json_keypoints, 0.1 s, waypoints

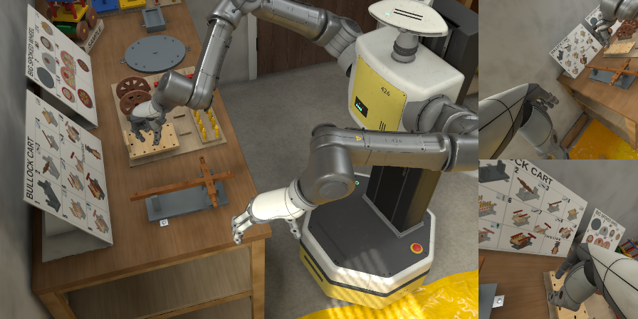R 782 -210 144, 0 3 -100, 67 -74 -2, 15, tips 15 29 134, 17 72 135, 7 47 80, -11 43 71. L 688 321 293, 0 0 -100, -86 52 0, 104, tips 9 10 133, 25 -112 135, 7 -113 135, -11 -113 131. Base. Camera 996 826 1174, -29 -60 -74, -88 47 -3
{"right": {"points": [782.2, -212.9, 263.9, 770.6, -196.9, 144.2, 793.8, -222.8, 143.6], "thumb": [14.9, 28.7, 134.4], "index": [16.7, 72.0, 135.4], "middle": [7.1, 47.3, 79.7], "ring": [-11.0, 43.3, 71.1]}, "left": {"points": [687.9, 320.5, 412.8, 635.3, 352.7, 292.7, 741.2, 288.7, 292.9], "thumb": [8.8, 10.0, 133.1], "index": [24.9, -112.4, 134.9], "middle": [6.5, -112.6, 135.3], "ring": [-11.3, -113.2, 131.3]}, "base": [0.0, 0.0, 0.000]}

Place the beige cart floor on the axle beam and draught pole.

{"right": {"points": [789.8, -235.2, 259.6, 776.3, -220.6, 139.9, 803.3, -243.7, 139.3], "thumb": [14.7, 28.0, 133.9], "index": [16.3, 71.4, 135.4], "middle": [7.0, 47.5, 79.8], "ring": [-11.0, 43.3, 71.2]}, "left": {"points": [688.0, 321.2, 412.6, 635.4, 353.5, 292.6, 741.3, 289.6, 292.6]}, "base": [-0.5, 0.3, 0.000]}
